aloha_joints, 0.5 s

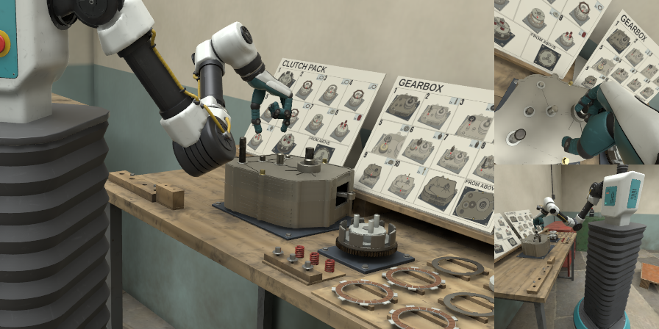R joints 9 31 120 0 -108 57, 408 -423 214, 0 0 -100, 56 -83 0, 29, tips 15 16 125, 15 78 125, 7 43 74, -10 40 66, -22 39 60. Torso joints 453. Base. Camera -1283 -744 534, 95 21 -23, 22 -97 3
[0.160, 0.542, 2.090, 0.006, -1.884, 0.989, 0.31, 0.015, 0.016, 0.125, 0.015, 0.078, 0.125, 0.007, 0.043, 0.074, -0.010, 0.040, 0.066, -0.022, 0.039, 0.060, 0.453, 0.000, 0.000, 0.000]

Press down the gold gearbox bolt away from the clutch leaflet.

done
